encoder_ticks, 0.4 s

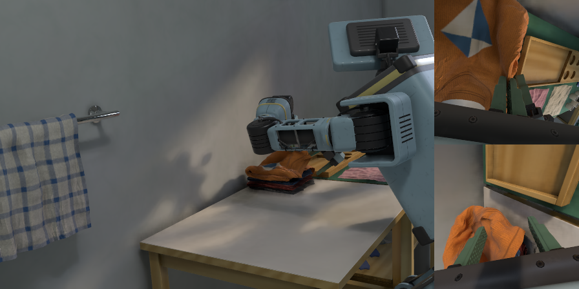R joints 93 60 -78 128 24 -61 141, 551 -213 813, 76 19 -63, -52 -40 -75, 69. L joints 116 7 -76 79 81 -71 79, 577 -113 902, 18 -48 -86, 10 -86 50, 4. Torso joints 321. Base. Camera -501 1437 1280, 68 -71 -18, -73 -68 -7
3104,2729,1164,3508,2325,1358,3655,69,3371,2124,1183,2945,2965,1245,2948,4,321,0,0,2048

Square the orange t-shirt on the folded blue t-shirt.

3106,2710,1161,3485,2322,1354,3669,69,3369,2129,1187,2947,2968,1247,2945,4,321,0,0,2048
